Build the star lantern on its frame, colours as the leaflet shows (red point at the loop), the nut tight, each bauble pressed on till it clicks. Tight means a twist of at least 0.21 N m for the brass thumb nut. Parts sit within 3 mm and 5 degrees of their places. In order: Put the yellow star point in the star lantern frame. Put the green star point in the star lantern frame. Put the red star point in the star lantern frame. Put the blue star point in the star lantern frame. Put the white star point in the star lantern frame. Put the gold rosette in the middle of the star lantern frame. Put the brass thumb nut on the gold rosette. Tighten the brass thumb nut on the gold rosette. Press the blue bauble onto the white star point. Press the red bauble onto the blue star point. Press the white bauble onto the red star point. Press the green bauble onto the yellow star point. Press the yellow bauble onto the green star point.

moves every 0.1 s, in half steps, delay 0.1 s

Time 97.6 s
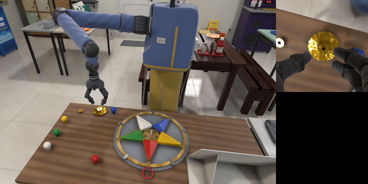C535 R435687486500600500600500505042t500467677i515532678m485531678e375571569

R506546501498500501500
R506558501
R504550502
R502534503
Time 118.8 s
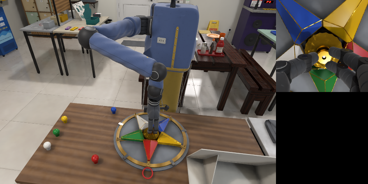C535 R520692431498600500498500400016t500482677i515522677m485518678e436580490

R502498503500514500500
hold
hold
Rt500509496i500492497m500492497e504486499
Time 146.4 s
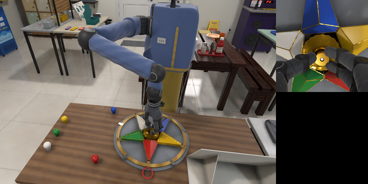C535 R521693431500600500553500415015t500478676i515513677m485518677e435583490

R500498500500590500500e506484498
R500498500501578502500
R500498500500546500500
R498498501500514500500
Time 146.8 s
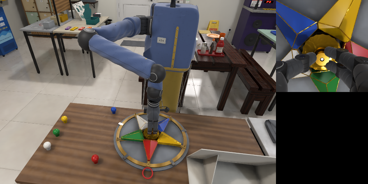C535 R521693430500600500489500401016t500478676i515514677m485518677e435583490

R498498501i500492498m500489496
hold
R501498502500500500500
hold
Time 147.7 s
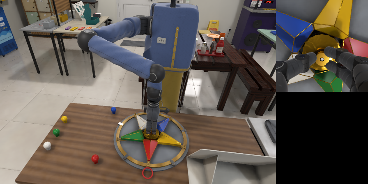C535 R521693430501600500481500402015t500478676i515513677m485518677e435584491

hold
R501498502501498502500t500511496i500493498e508490497
R498498501500496503500t500505498i500497499m500495498e506480498
Rt500499500i500501500m500501500e506482498
R498498501501492502500t500498500i500502500m500502500e506482498
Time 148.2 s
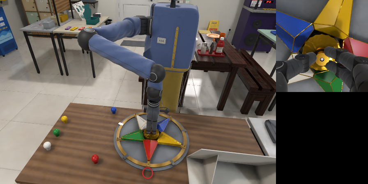C535 R521693430501600500482500402016t500477676i515513677m485518677e435582491

R500498500500460500500t500497500i500503500m500504500e509476498
R500498500500424500500t500497500i500504500m500504500
R502498503498406501500t500497500m500504500
R504498502498402501500i500502500e509476498
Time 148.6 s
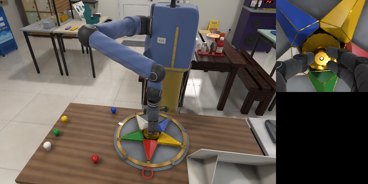C535 R520693430500600500512500401023t500474676i515518677m485521677e436577491

R504498502501402502500t500500499
R503496500500402500500t500503500e512470499
R503496500500404500500t500502500i500505500m500502500
R501496502498406501500t500500501i500506500
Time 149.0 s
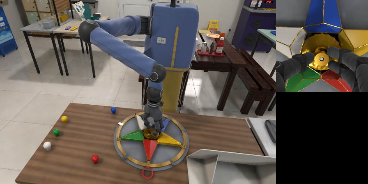C535 R521693430500600500576500435026t500473675i515519677m485524678e439570490

R503498500498404501500e514470499
R503498500500404500500
R503496500500410500500
R501496502500414500500e504492499
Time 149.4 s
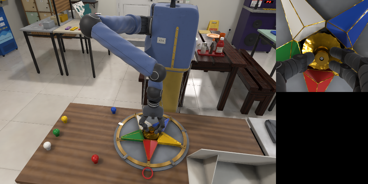C535 R521693430500600500600500502030t500473676i515525677m485525678e442563490

R501498502498412501500
R501498502498408501500
R504496502500406500500
R504496502500404500500e520468500
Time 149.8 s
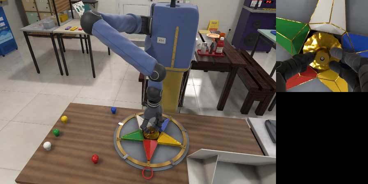C535 R520693430500600500576500564030t500473676i515525677m485525678e443559490

R501498502498404501500
R501496502498404501500
R501496502500404500500
R503496500500402500500e526470498
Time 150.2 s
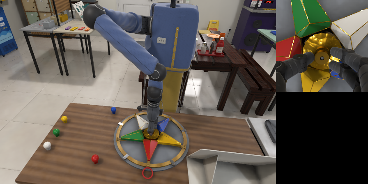C535 R520693431500600500515500599030t500473676i515525677m485525678e447552491

R503498500498404501500
R503496500498406501500e527470499
R501498502500406500500
R501496502500404500500e531466501
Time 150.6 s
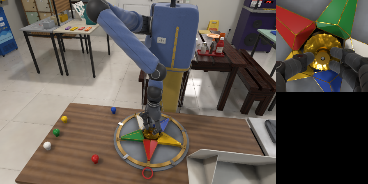C535 R520693430500600500444500583030t500473676i515525677m485525678e453544491

R501498502498404501500
R503496500498404501500
R502498503500404500500
R501496502500404500500e536472500
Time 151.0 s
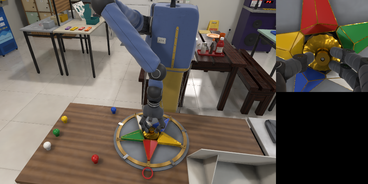C535 R521693430500600500403500525030t500473676i515525677m485525678e460537491

R503498500500404500500
R503496500498404501500
R502498503498404501500
R501496502500406500500e544474501
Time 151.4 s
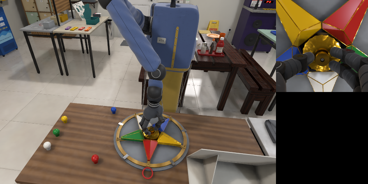C535 R521693430500600500412500453030t500473676i515525677m485525678e469530492

R501498502500432500500
hold
R501498502500496500500
hold
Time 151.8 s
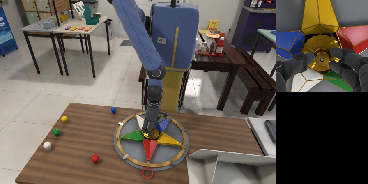C535 R521693431500600500443500418030t500473676i515525677m485525678e475525492

Rt500501500m500499500
Rt500504500i500496500m500496500e494512495
Rt500504500e485516494
Rt500504500m500496500e479522493
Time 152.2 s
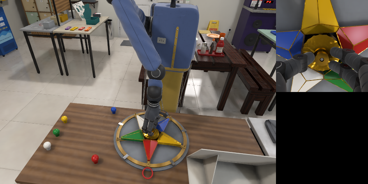C535 R520693430500600500443500418028t500474676i515525677m485524678e475525492

R503496500500502500500t500499500i500496500m500496500e478522494
Rm500496501e479522496
Ri500496501m500496501e481520495
Ri500496501m500501500e482522494
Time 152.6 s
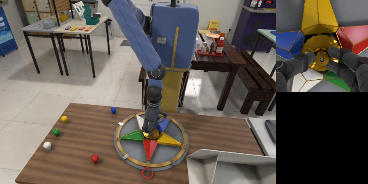C535 R520693430501600500443500418023t500474677i515520677m485520678e470528492

R502498503500502500500i500496500m500501499e479526493
R502498503500530500500i500495500e447554493
R501498502500566500500t500501500i500499500m500498500e417586491
R498500501500588500500t500507498i500495498m500493498
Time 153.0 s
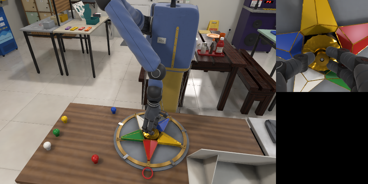C535 R521693430501600500435500424022t500474677i515516678m485521678e462534492

R500498503500594500500t500512496i500491496m500489497
R504496502501596502500t500515494i500489495m500488495
R504498502501594502500m500491497
R504496502500596500500t500514495i500488495m500489496
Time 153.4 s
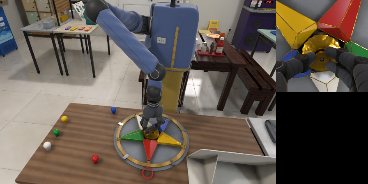C535 R520693430500600500402500482016t500477676i515515678m485517677e451547491

R502496503499596498500
R502496503502596499500
R504496502502596499500e485536497
R505496504500596500500
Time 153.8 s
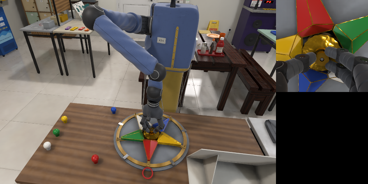C535 R520693430500600500415500552016t500477676i515514678m485517677e446555490

R505496504500596500500
R504496502499592498500
R506496501499588498500e490518500
R506496501499588498500
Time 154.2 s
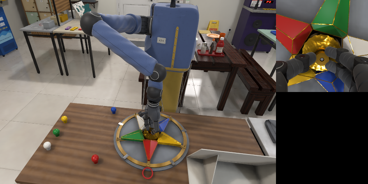C535 R520693430499600500470500595016t500477676i515514678m485517677e442562490

R506496501499590498500e492524499
R506496501499594498500
R506496501500596500500
R504496499499596498500e487536500
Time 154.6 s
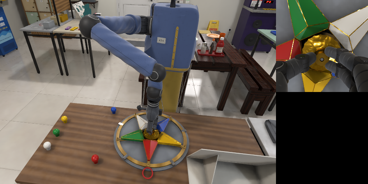C535 R520693431500600500537500593016t500477676i515514678m485517677e440566490

R506496498499596498500i500490496
R503498500500496500500
hold
R504498499
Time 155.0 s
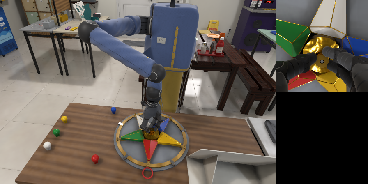C535 R519693431500600501574500567014t500478676i515510676m485520678e438571490

hold
hold
R506498498e504490499
R508498497497504500500t500520491i500489495m500481493e513476497
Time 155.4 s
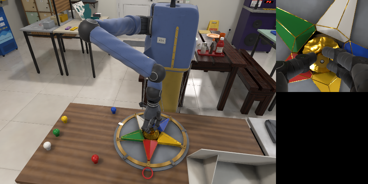C535 R519693431499600501567500574013t500478676i515509676m485520678e438570490

R510496497497526500500t500521491i500488495m500480493e513478497
R511496494497550500500t500521491e502502499
R512496493497562500500t500521491m500479492e496520498
R513496490497566500500e498522497
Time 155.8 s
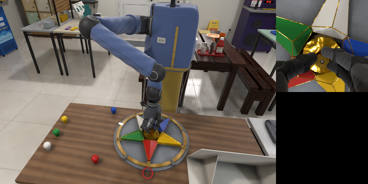C535 R519693432499600501581500559011t500479675i515507676m485520678e440567490

R511498491497566500500e503502498
R510496490497566500500e510486497
R508496491497564500500e508496497
R507496489497560500500
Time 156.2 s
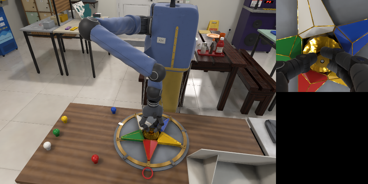C535 R520693432499600500599501513011t500479675i515506675m485520678e440568490

R507496489499538498500
R504496489500514500500
hold
R504498489498502501500
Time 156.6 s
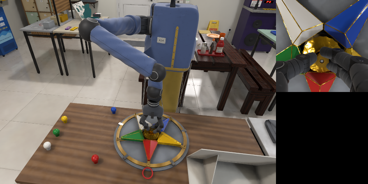C535 R521693432500600500599500485011t500479676i515505675m485519678e439569490

hold
hold
R504496489498516501500
R504496489498534501500e510488497
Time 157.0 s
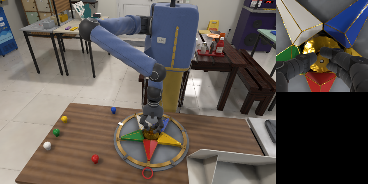C535 R521693432500600500599500484011t500479676i515504675m485519678e439570490

R503496488500540500500e513476497
R501496489500538500500e510486497
R501496489498524501500e502500499
hold
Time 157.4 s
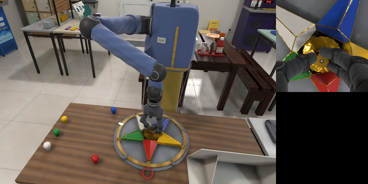C535 R521693432500600501591500459011t500479676i515503674m485520678e440567490

hold
R501496489498518501500
R501496489500534500500
R500496490500540500500
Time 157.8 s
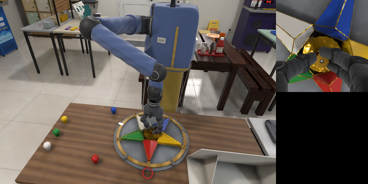C535 R521694432499600500587501452010t500479676i515503674m485520678e440568490

R500496490498538501500
R500496490498524501500
hold
hold
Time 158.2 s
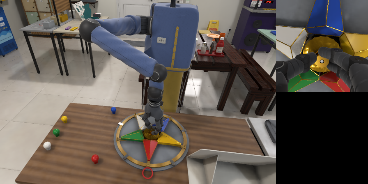C535 R521694432499600500574501432010t500478676i515502674m485520678e440570490

R501498502500500500500
hold
hold
hold
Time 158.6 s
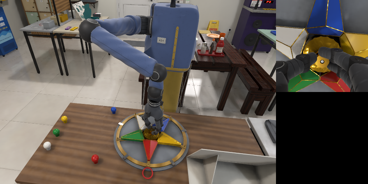C535 R521694432499600500574501432010t500479675i515502674m485521678e439570490

R502496503500500500500
hold
hold
Ri500494497
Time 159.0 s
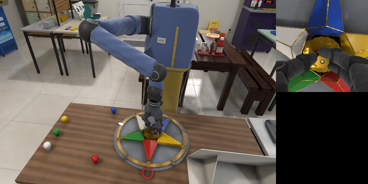C535 R521694432499600500574500433010t500479675i515502674m485521678e439570490

Rt500520492m500478492
R500496497t500510497i500497499m500489497
R498496491500504500500t500499500i500501500m500499500e510488497
R497496490t500498500i500502500m500502500e515480496
Rt500498500i500503500m500503500e509484498
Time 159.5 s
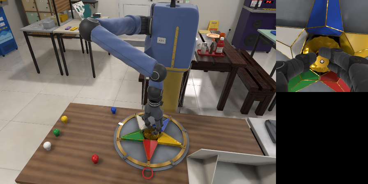C535 R521693432500600500573500432012t500477676i515502674m485522679e440569490

R498486491t500498499i500505500m500504499
R497468492t500492500i500516502m500508500e499478506
R487452503493486501500t500484500i500530504m500511500e485460519
R474446518482460504500t500487501i500532504
